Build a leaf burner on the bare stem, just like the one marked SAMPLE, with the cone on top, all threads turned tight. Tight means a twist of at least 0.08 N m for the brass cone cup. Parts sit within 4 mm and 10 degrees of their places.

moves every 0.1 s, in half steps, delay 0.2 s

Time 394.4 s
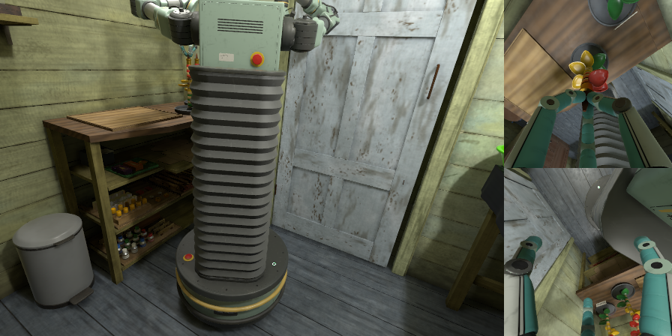C523 R527487563500600500400500505142t500418647i571541647m429541647e585454591 L415500639497600499565503576006t500507647i511493646m488493646e376453583

hold
Li491503496m510505495
hold
hold
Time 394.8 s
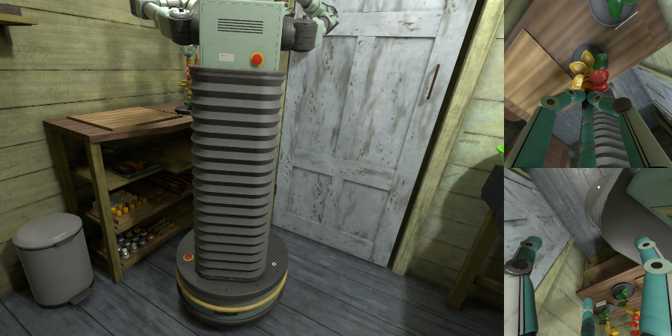C523 R527487563500600500400500505142t500418647i571541647m429541647e585454592 L415500639497600499565503576006t500507647i511494646m489493646e376453583

L499500497
hold
hold
hold
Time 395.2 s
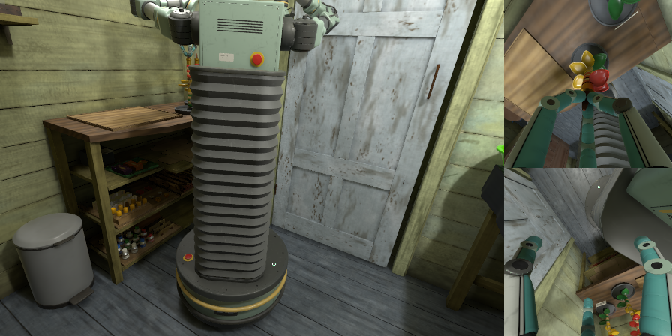C523 R527487563500600500400500505142t500418647i571541647m429541647e585454592 L415500639497600499565503576006t500507646i511493646m489493646e376453583

L501500498
L502502497
L502504497
L502504497
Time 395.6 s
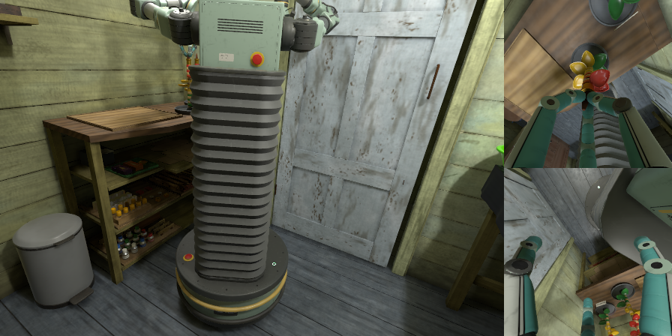C523 R527487563500600500400500505142t500418647i571541647m429541647e585454592 L415501639497600499565503576006t500507646i511493646m489493646e376454583

hold
hold
hold
Lt500497498i493502497m507503497
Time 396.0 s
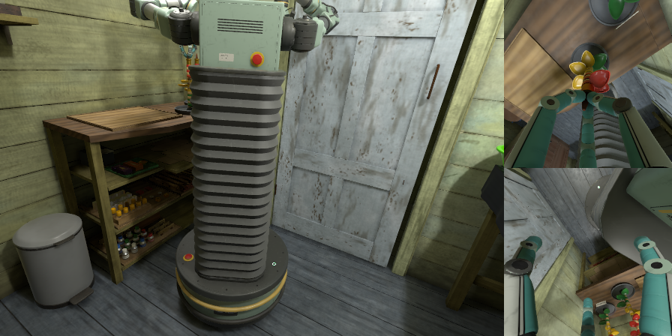C523 R527487563500600500400500505142t500418647i571541647m429541647e585454592 L415502639497600499565503576006t500507646i511493646m489493646e376454583

Lt500499499i498501499m502501499
Lt500501500i501500500m499500500
Lt500502500i502499500m498499500
Lt500503500i503498500m497498500
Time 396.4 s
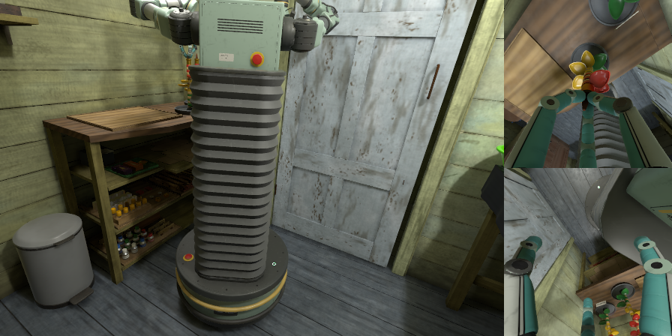C523 R527487563500600500400500505142t500418647i571541647m429541647e585454592 L415502639497600499565503576007t500508646i511493646m488493646e376454583

Lt500504500i504497500m497498500
Lt500515500i510494500m490494500
Lt500515500
Li506497500m494496500
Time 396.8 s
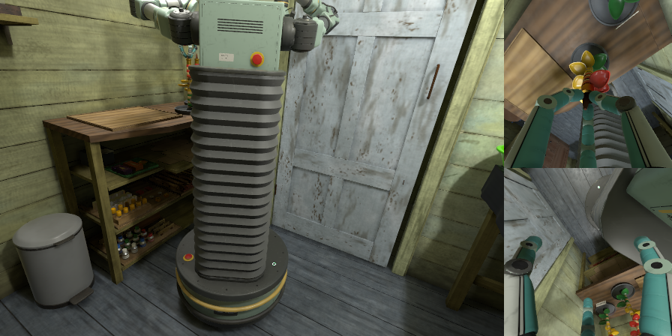C523 R527487563500600500400500505142t500418647i571541647m429541647e585454592 L415502639497600499565503576015t500512647i515491646m485492646e376454583

hold
L501494498
L501480498
L499460494
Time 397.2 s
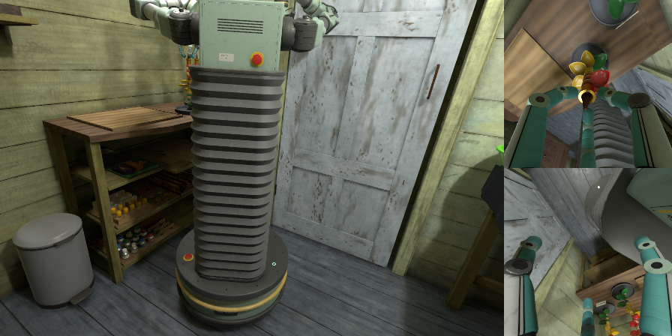C523 R527487563500600500400500505142t500418647i571541647m429541647e585454592 L415502639497600499565503576035t500525646i522487646m478487646e376454583

L488442482
L469436468
L436450441
L409472417
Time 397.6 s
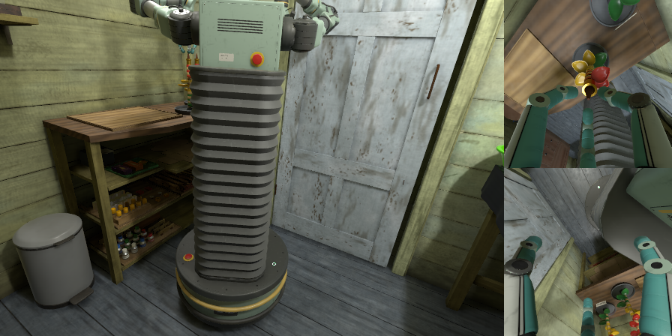C523 R527487563500600500400500505142t500418647i571541647m429541647e585454592 L414496638497600499565503576035t500526646i522487646m478487646e376451582

L388488401
L383494395
L388494401
L400496408
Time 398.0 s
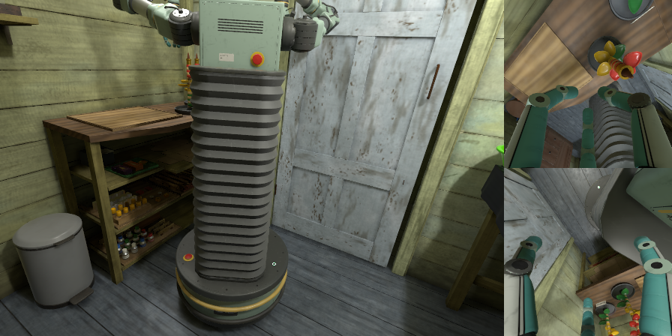C523 R527487563500600500400500505142t500418647i571541647m429541647e585454592 L396490623497600499565503576035t500526646i522487646m478487646e365449567

L418494425
L437494440
L464496464
hold
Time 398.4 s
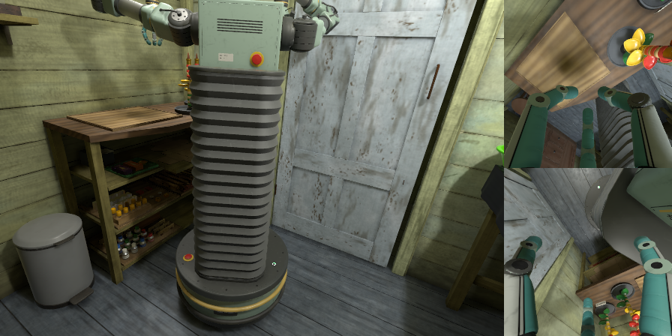C523 R527487563500600500400500505142t500418647i571541647m429541647e585455591 L379489608497600499565502576035t500526646i522487646m478487646e353454548

hold
L501496498
hold
hold
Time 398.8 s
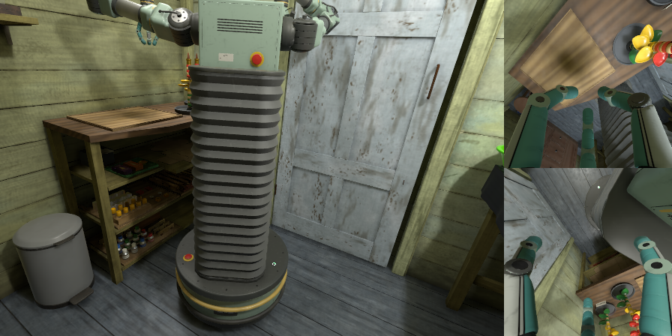C523 R527487563500600500400500505142t500418647i571541647m429541647e585455591 L374489604497600499565503576035t500526646i522487646m478487646e351456544

hold
hold
hold
hold
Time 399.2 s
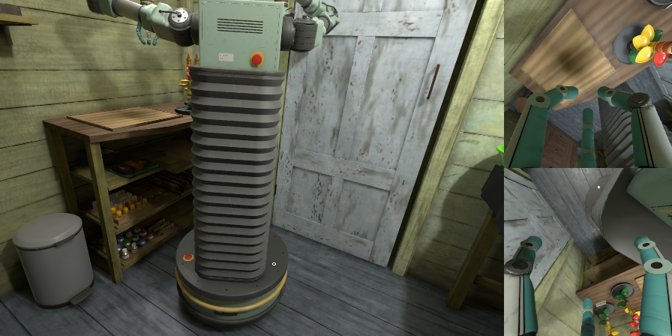C523 R527487563500600500400500505142t500418647i571541647m429541647e585455591 L374489604497600499565503576035t500526646i522487646m478487646e351456544

hold
hold
hold
hold
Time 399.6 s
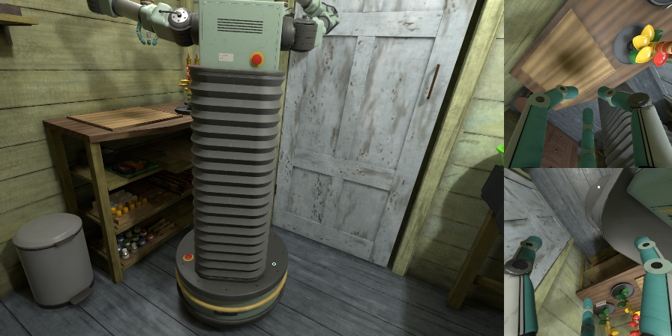C523 R527487563500600500400500505142t500418647i571541647m429541647e585455591 L374489604497600499565503576035t500526646i522487646m478487646e351456544

hold
hold
hold
hold
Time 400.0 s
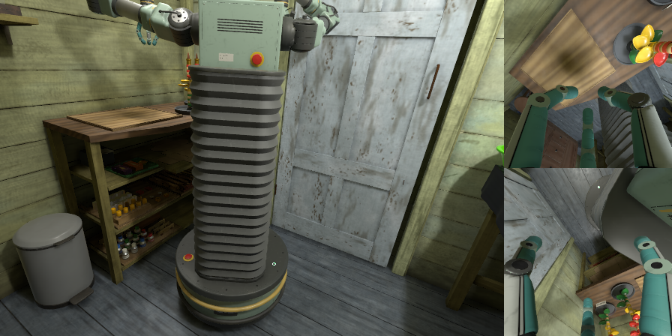C523 R527487563500600500400500505142t500418647i571541647m429541647e585455591 L374489604497600499565503576035t500526646i522487646m478487646e351456544

done
